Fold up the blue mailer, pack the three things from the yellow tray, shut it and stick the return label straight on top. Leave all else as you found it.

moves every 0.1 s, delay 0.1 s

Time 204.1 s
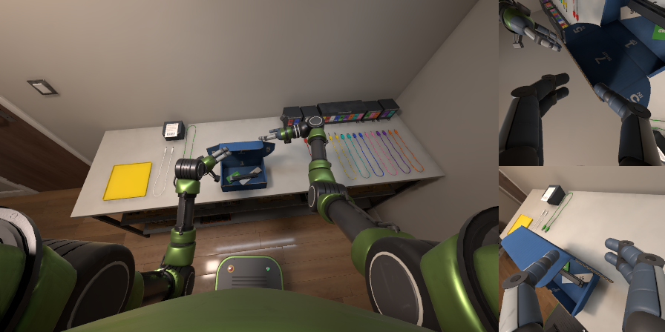C558 R524672402433561542569532565068t500457645i512542646m488542647e564636304 L474665367556539573444583500037t500527645i512473646m488473646e447657244 E500558

L492494499498492488500t500502500i500499500m500499500
L490493499496489484500
L490493500495488482500t500502500i500498500m500498500
L490494500494488482500
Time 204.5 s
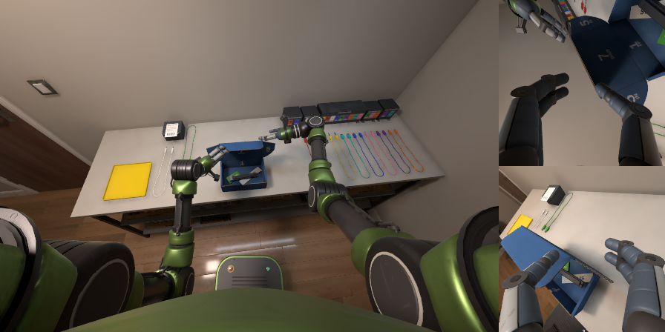C558 R524672402433561542569532565068t500457645i512542646m488542647e564636304 L471663367554533577456590492039t500529645i512473646m488473646e447657244 E500558

L490494501494489482500i500498500m500498500
L490495501494489482500t500501500
L490495501493489482500t500502500i500498500m500498500
L490496500493489482500
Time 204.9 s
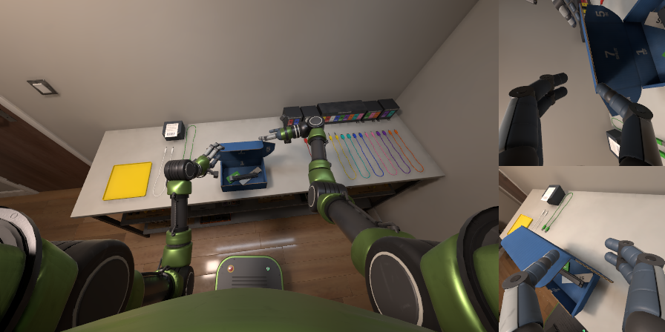C558 R524672402433561542569532565068t500457645i512542646m488542647e564636304 L467661368550527582480596481042t500530645i512471646m488471646e447657243 E500558

L490496500493489483500t500502500i500498500m500498500
L490497500492489483500
L490497501492490483500t500502500i500498500m500498500
L490498501491490482500
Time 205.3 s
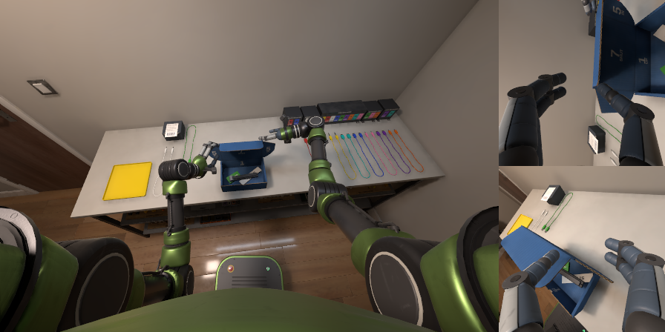C558 R524672402433561542569532565068t500457645i512542646m488542647e564636304 L464660369543525587504595470046t500532645i512469646m488469646e447657244 E500558

L490498502491490482500t500502500i500498500m500498500
L490499502491490482500
L491500502490491483500t500502500i500498500m500498500
L491501503490492483500
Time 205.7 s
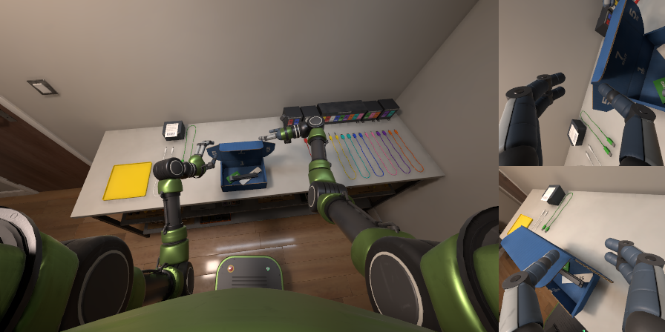C558 R524672402433561542569532565068t500457645i512542646m488542647e564636304 L460660370538526589529588462050t500534645i512467646m488467646e447657245 E500558

L492501504489492483500t500502500i500498500m500498500
L492501505489492483500
L492502505488492483500t500502500i500498500m500498500
L493503505488493483500
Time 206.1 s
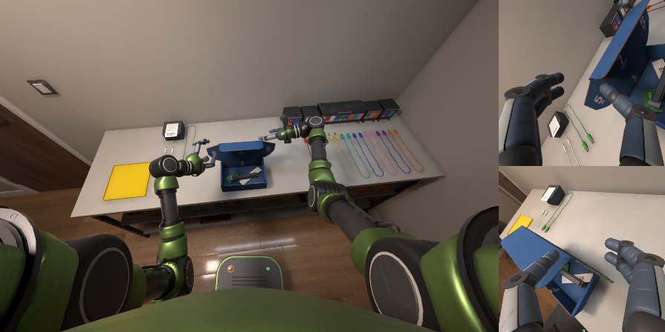C558 R524672402433561542569532565068t500457645i512542646m488542647e564636304 L457661372535531588553571454053t500536645i512465646m488465646e446657250 E500558

L493503507488493484500t500502500i500498500m500498500
L495504508487494484500
L496504510486495484500t500502500i500498500m500498500
L497504511485495485500
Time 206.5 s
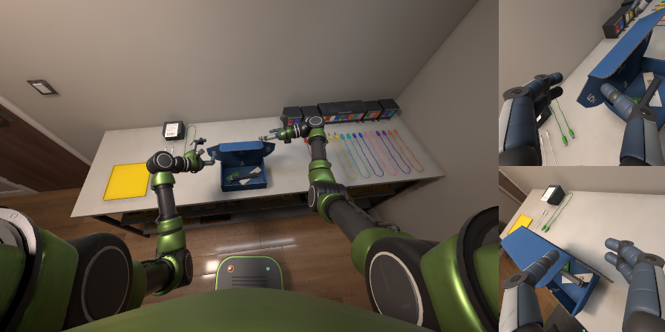C558 R524672402433561542569532565068t500457645i512542646m488542647e564636304 L455662375535538586570550449057t500538645i512464646m488464646e444656255 E500558

L498505513485496485500i500498500m500498500
L499505514485497486500t500501500
L500506515484497486500t500502500i500498500m500498500
L501506517484498486500
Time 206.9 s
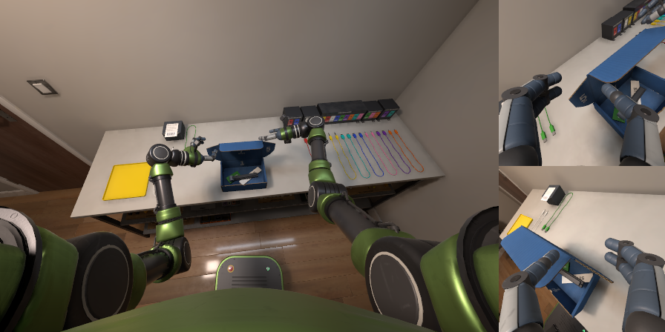C558 R524672402433561542569532565068t500457645i512542646m488542647e564636304 L454664379538546580579529445059t500539645i512462646m488462646e442655262 E500558

L502507518483498486500t500502500i500498500m500498500
L503507519483499486500
L504507520483499486500i500498500m500498500
L504507520483500487500t500501500
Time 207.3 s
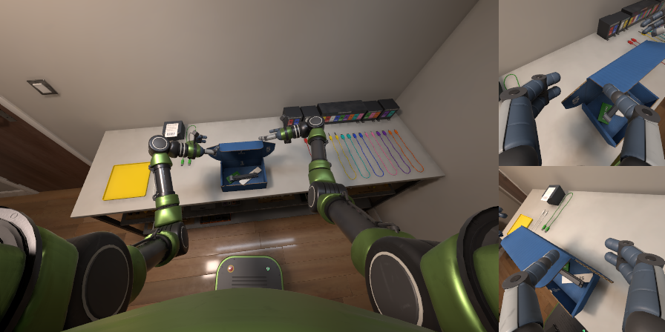C558 R524672402433561542569532565068t500457645i512542646m488542647e564636304 L455668387547556569583500444063t500541645i512460646m488460646e438651276 E500558

L504507520483500487500t500502500i500498500m500498500
L503507519482500487500
L503507518483499487500
L502504512489499491500
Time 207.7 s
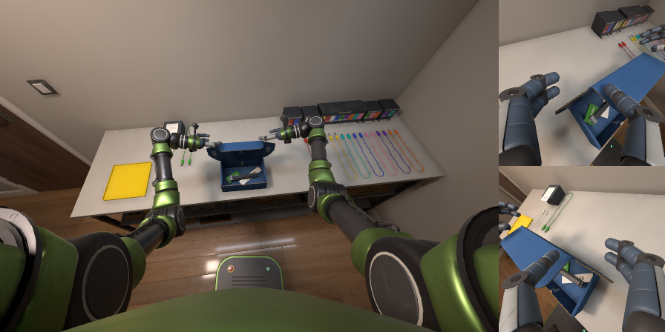C558 R524672402433561542569532565068t500457645i512542646m488542647e564636304 L457671393555560557581477446066t500542645i512459646m488459646e435646285 E500558

hold
L501499500
hold
hold
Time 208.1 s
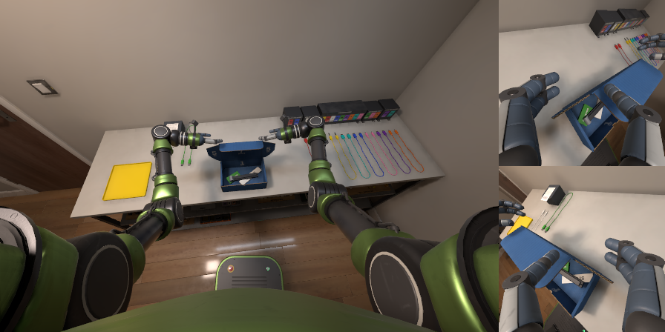C558 R524672401433561542569532565068t500457645i512542646m488542647e564636303 L457672395559561554580468449067t500543645i512459646m488459646e434643291 E500558

R503508493501496501500 L500509492500503500500
R504517488501493501500 L499518486500505499500
R504520486501497501500 L499521483501501499500
R502518487502504501500 L501518485502495500500
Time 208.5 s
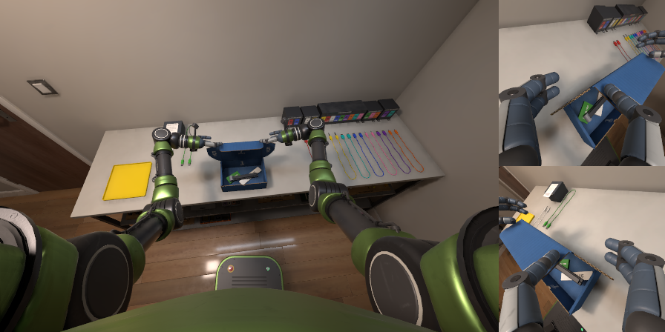C558 R525675399430560539566532568068t500457645i512542646m488542647e565636304 L457675393561560552578468446067t500543645i512459646m488459646e434644290 E500558

R500514488502512500500 L503514487502487500500
R497511489502518499500 L505511489502482501500t500499500
R495508490502522499500 L507509491501479501500
R493507490502523499500t500501501 L508507493501477502500t500499501
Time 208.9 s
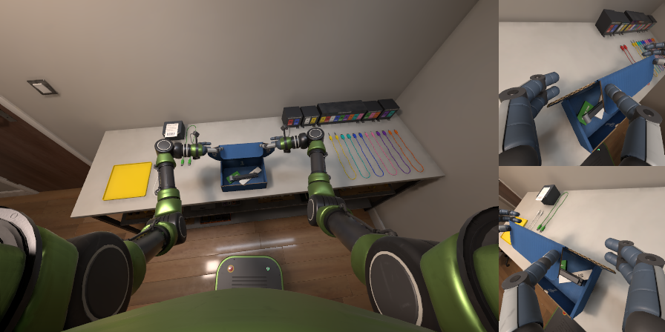C558 R525680396437559550575531558068t500457645i512542646m488542647e564642295 L458680389552559562585469458067t500543645i512459646m488459646e437649281 E500558

R493505491501523499500 L508505493501477502500t500499501m500500501
R491504491501523498500 L510504493501477503500
R489503491500523497500m500498500 L513503493500477503500
R485502490499523496500t500499500 L516502493499477504500m500503500
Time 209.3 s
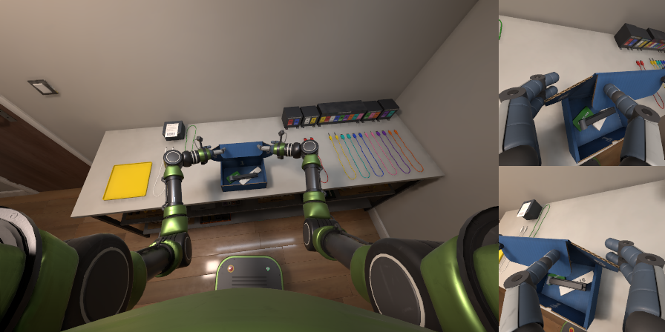C558 R523681394454559566589529536068t500458646i512542646m488544646e560651279 L460682387531560574594472483068t500542646i512459646m488455647e442654266 E500558

R480500490497521495500m500496500 L522500494496479505500m500505500
R474498490495518494500t500499500m500495500 L527498496494482505500
R470496493494510494500m500494500 L531496500493490506500m500506500
R469495497494501494500m500493501 L530496503493499506500m500507500
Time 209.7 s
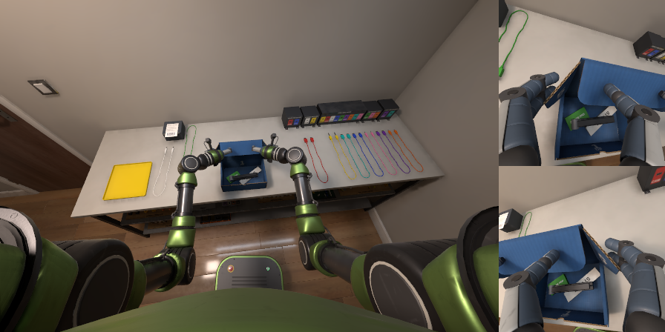C558 R517682391476565572597523512069t500457646i512542646m488545646e556654268 L467682386509565575597478507068t500542646i512459646m488455647e447656257 E500558

R478496499496497496500 L522496503
R489497498498497499500t500499500i500501500 L512498500498503501500t500502500i500499501
R498498491498495505500i500499500m500493500 L504498492499505494500m500507500
R502498483497491512500t500498500i500499500 L501498484499509488500t500503499i500500501m500506499
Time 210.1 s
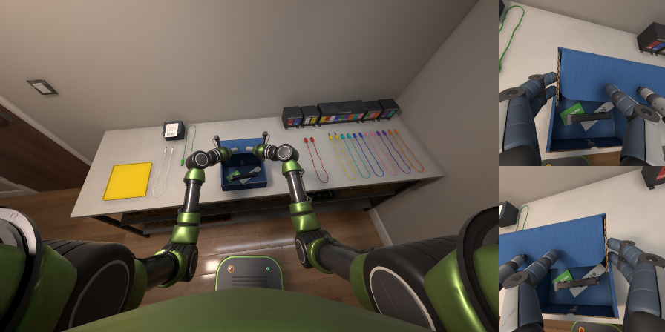C558 R510681389476569568597520514071t500457646i512544647m488545647e554654268 L473681385510570571598480506070t500543646i512456647m488455647e448656258 E500558

R504499479496488516500m500492499 L499499480499512484500i500501500
R505500479496487518500t500498500i500499500m500493499 L499499479500513482500t500502500i500500499m500506500
R506501481496489519500 L499501480499511481500m500507500
R506503482495491520500t500498499i500501500m500493499 L499502481498508480500t500502500i500499500m500506500
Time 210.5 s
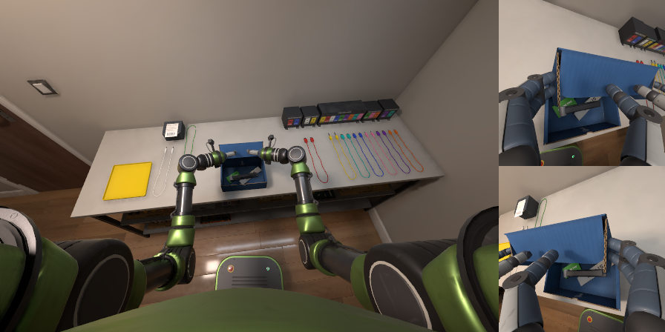C558 R512681384456566561590537525073t500455646i512545646m488546647e556654268 L473681380530567568593464494074t500545645i512455646m488454647e446656257 E500558

R506504483493494520500 L498504482497506479500
R507505483492495521500t500498500 L497505482497505478500t500502500
R507508483491497521500 L497508483496503477500t500501500
R507512483491499521500 L496512483495501478500m500509500
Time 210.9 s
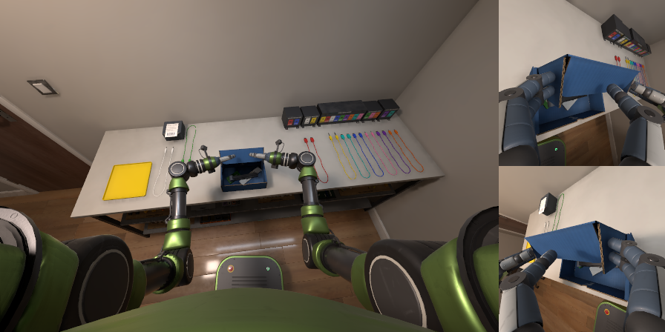C558 R514683378437558552576559527077t500453645i512546646m488548646e558654267 L472683373551559563581442489077t500547645i512453646m488452646e445656255 E500558

R506516484492503518500 L497515483495498481500
R505518485493507514500m500490500 L499518484496494484500
R501520486495512508500m500490501 L502520486497488491500m500510500
R498521488497515502500 L504521489497484497500
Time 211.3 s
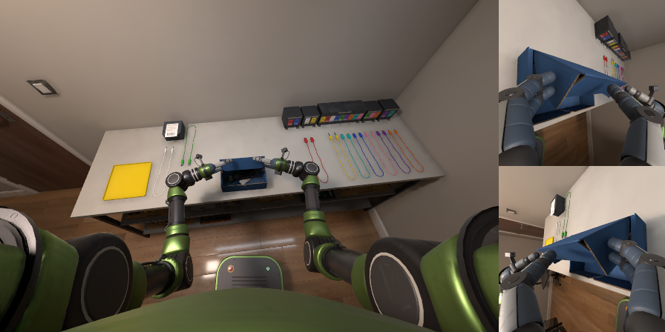C558 R517689372430550551564575516077t500453646i512546646m488548646e559655262 L470689367559550564566425498077t500547645i512454647m488452646e446657250 E500558

R495522489499513494500m500489501 L508521491498486506500
R492521491500509488500 L510521493498491512500m500511501
R490520493501504483500 L511520494498496517500
R490519494502501481500m500488501 L511519496498500519500
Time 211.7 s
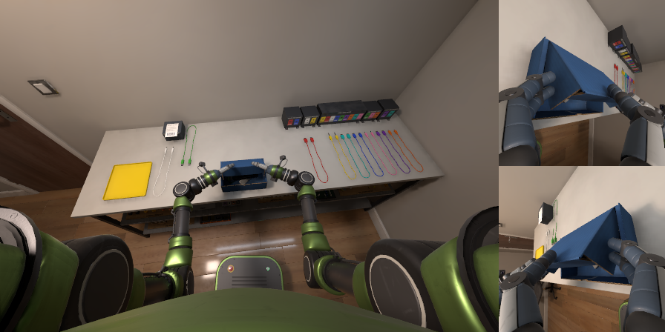C558 R515697370444558559575565507077t500453646i512546646m488548646e558657254 L472697366542558569575435509077t500548645i512454647m488452646e448657242 E500558

R490518494502498480500 L511517496498503520500m500512501
R491516495503495481500 L510515497499505520500
R491514495503494481500m500487500 L509514497500506520500m500513500
R492512495504493481500t500499500i500501500m500486500 L508512497501507520500t500500501i500499500
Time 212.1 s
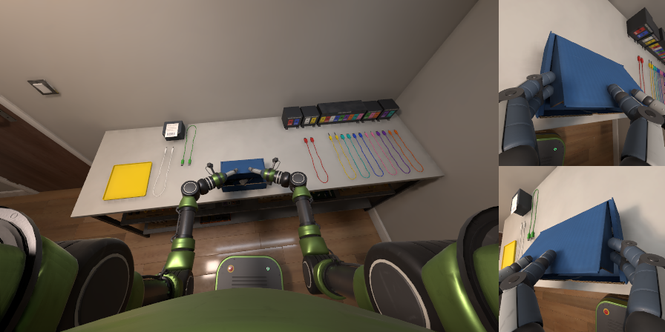C558 R513702368456567559587547511078t500452645i512546646m488550647e557657253 L474702364531567567588453507078t500548645i512454647m488451647e448657241 E500558

R494509495506493480500 L507510496501507521500
R497507495507494480500t500497500i500502500m500487500 L505508496502506521500t500502500i500498500m500512500
R501506495506496479500m500487500 L500507495502504522500t500503500
R505505496505498479500t500497500 L496506495501503523500
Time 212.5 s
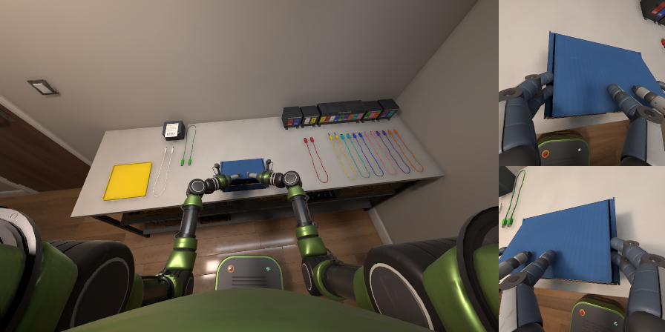C558 R513706367468572562595524520080t500452645i512549646m488548647e557657252 L475706363518572566597476499079t500548646i512451647m488453647e447657241 E500558

R506506496505499478500t500498500 L495506495501502523500t500503500
R505506496505499478500m500492499 L496507495500501523500m500507499
R503507496505499478500m500497499 L497508496500501523500t500499500m500502499
R502508497505500480500t500501500m500505500 L498508496501500522500t500498500m500494500
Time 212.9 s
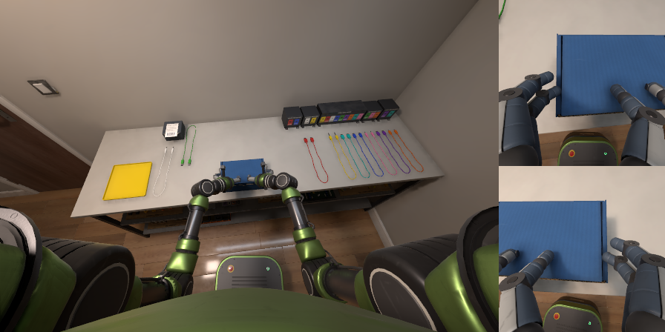C558 R515709366487574566597497523078t500449645i512549646m488538647e557657250 L473709362499575567600503497079t500553645i512451647m488462647e447657240 E500558

R502505498503500486500m500510500 L498505498501500515500m500491500
Rm500510500 Lt500497500m500491500
Rt500501500
R501502499500500499500t500502500 Lt500496501
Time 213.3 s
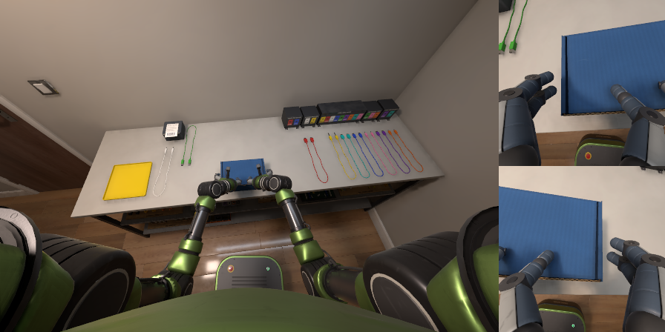C558 R515710366498573569596481522082t500448645i512549646m488547647e557657249 L473710362488573568598519497083t500553645i512451647m488453647e446657240 E500558

L499503499t500495501
hold
R501500499t500503501 L498501499
R504489499 L495490499t500494500
R507476500499501501500t500506500i500496500m500497500 L491477500500501502500t500494500i500503500m500502500
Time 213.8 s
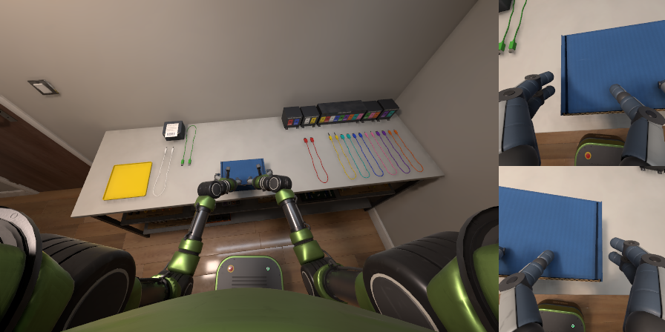C558 R516710366498573569596481523082t500449645i512549646m488548647e557657249 L473710362488573567598519497082t500551646i512451647m488452646e446657240 E500558

R507467501498503505500t500506500i500495500m500495500 L483468506503502505500t500498500m500504500
R507467501496506510500t500512499i500489500m500489500 L475469511507504510500t500493500i500508500m500509500
R506470502495509514500t500505500i500495500m500495500 L468473517510505514500t500499500i500501500m500501500
R505472504493511516500t500503500i500497500 L464475521511506516500t500491499i500506500m500506500
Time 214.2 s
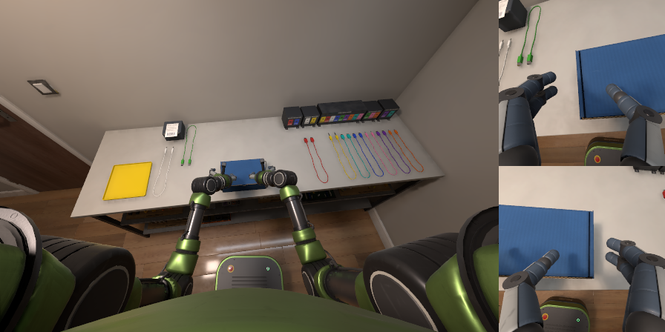C558 R518698366495575566598492517064t500460645i512541646m488540647e557657249 L464699365484567573596529495069t500543646i512456647m488457646e447657240 E500558

R504474504492511517500t500511498i500491499m500491499 L461477523511507517500t500497500i500503500m500503500
R505474504492510518500t500505500i500492500m500495500 L460477524510507517500t500495500i500505500m500505500
R505475504492510518500t500505500i500495500m500495500 L460477524509507518500t500495500i500505500m500505500
R505474504492510518500t500504501i500493501m500492501 L460477523509507519500t500495500i500509500m500505500
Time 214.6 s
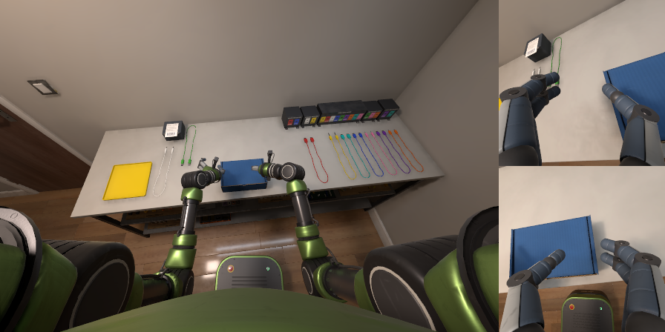C558 R520689368486580559599515503052t500466645i512534646m488535646e557657251 L450690374478553582587549491060t500538645i512461647m488461646e447657243 E500558

R505475503491509518500i500496500m500495500 L459478523508507519500t500495500i500505500m500505500
R505476503490508519500t500508500i500492500m500492500 L459478524507507519500t500495500i500508500m500508500
R505476504490507519500t500505500i500495500 L459478524506507519500t500495500i500505500m500505500
R505477504489507518500t500505500i500492500m500495500 L459479524505508520500t500492500i500509500m500508500
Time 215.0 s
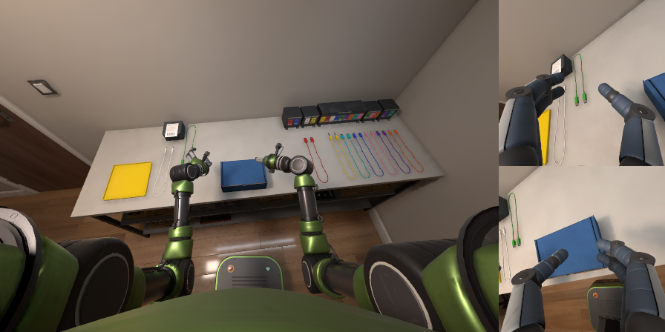C558 R521681369475582552594534492039t500472645i512528646m488528647e557657253 L437683382475541588574567489048t500533645i512468647m488468647e447657248 E500558

R505477504489506518500t500505500i500495500m500495500 L458478524504508520500t500495500i500505500m500505500
R505478504488506518500i500495500m500495500 L458479524503508520500t500495500i500505500m500508500
R506479504488505518500t500503500i500496500m500495500 L458479524503508519500t500495500i500505500m500505500
R506480503487504518500t500506498i500495499m500496499 L458479525502509519500t500495500i500505500m500505500
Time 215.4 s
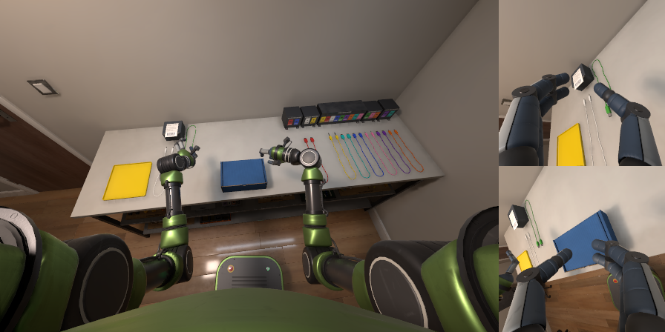C558 R523672371458581541581554476027t500478645i512521646m488522647e558656259 L420674392476530593551585486032t500525645i512475647m488476647e444656259 E500558

R506480504487503517500t500501500i500499500m500498500 L458479525500509519500t500499500i500501500m500501500
R505481503487503516500t500505499i500497499m500496499 L457479525499509520500t500493498i500506499m500506499
R503487502491502511500t500498501i500501500m500501500 L457480525498509519500t500498500i500502500m500502500
Ri500501501m500501501 L457480525497510519500t500495499i500504499m500504499
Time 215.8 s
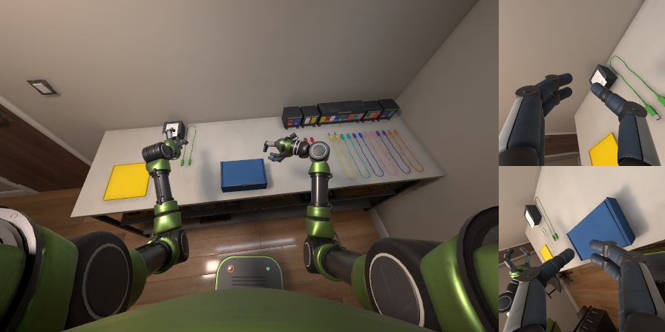C558 R524666372444577531568564465020t500481645i512519646m488519646e560655265 L404667401481525595527594481022t500520644i512480646m488480646e438653271 E500558

Ri500501501m500501501 L458480524496510518500t500502501i500499500m500499500
R500499499 L460481522496510517500i500500501
L472486515497507512500t500502501i500499501m500499501
hold
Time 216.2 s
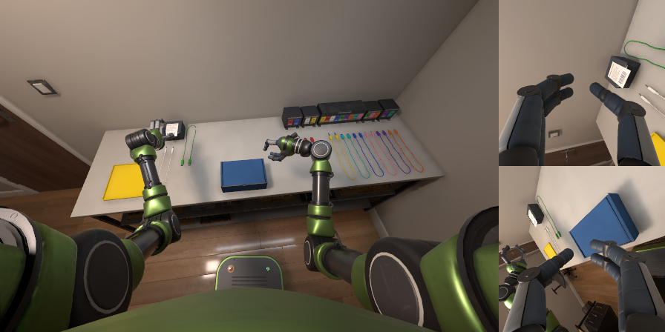C558 R524665372443577530568564464024t500479645i512520647m488520647e560655265 L392662409487526596506597475024t500521645i512480647m488480646e432648281 E500558

hold
L501498499
hold
hold
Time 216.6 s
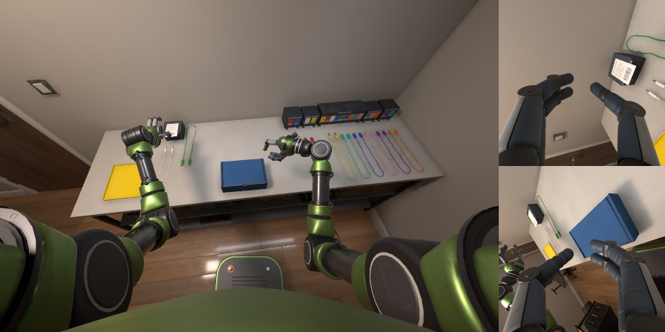C558 R524665372443577530568564464024t500479645i512520647m488520647e560655265 L390661410488526596503596474024t500521646i512480647m488480647e430647283 E500558

hold
R500499498
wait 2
R501499498
hold
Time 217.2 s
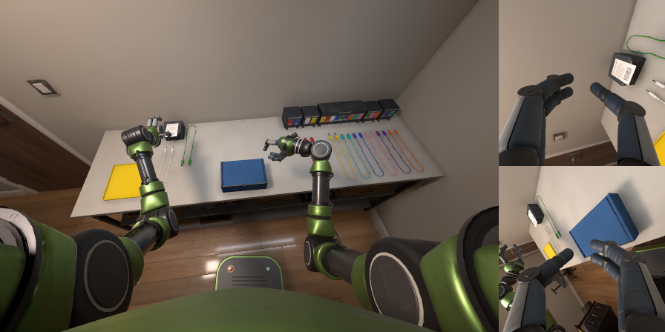C558 R524665372443577530568564464024t500479645i512520647m488520647e560655265 L390661410488526596503596474024t500521646i512480647m488480647e430647284 E500558

hold
hold
B503503500
B512512499
B523522499
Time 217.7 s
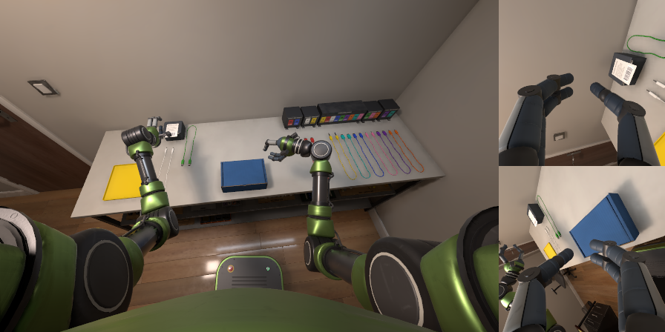C558 R524665372443577530568564464024t500479645i512520647m488520647e559655265 L389660410488526596503597474024t500521646i512480647m488480647e430647284 E500558

R496501503500500500500 B530527499
B528525499
B519517499
hold
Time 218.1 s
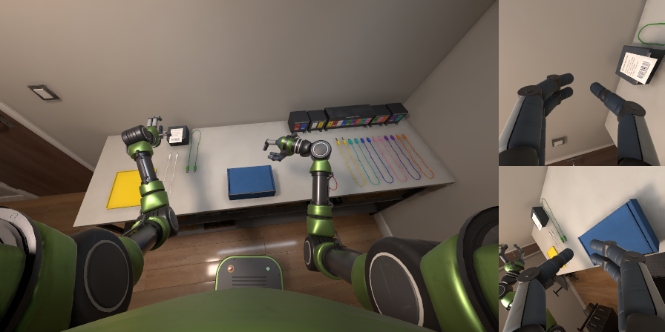C558 R525666371443577530568564464024t500479645i512520647m488520647e563655262 L390662410488527596504596473024t500521646i512480647m488480647e433646281 E500558

hold
hold
hold
hold
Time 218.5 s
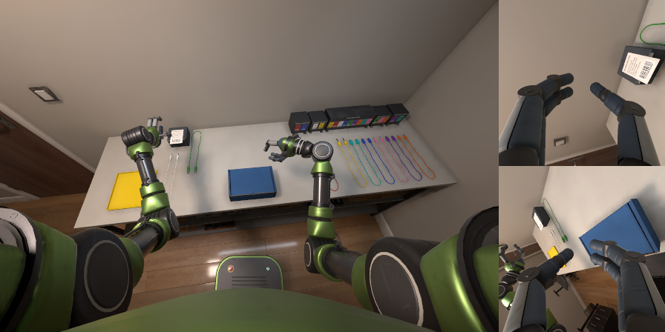C558 R524665371443576531567565464024t500479645i512520647m488520647e558655265 L390659410488526596503597474024t500521646i512480647m488480647e429647284 E500558

hold
hold
hold
hold
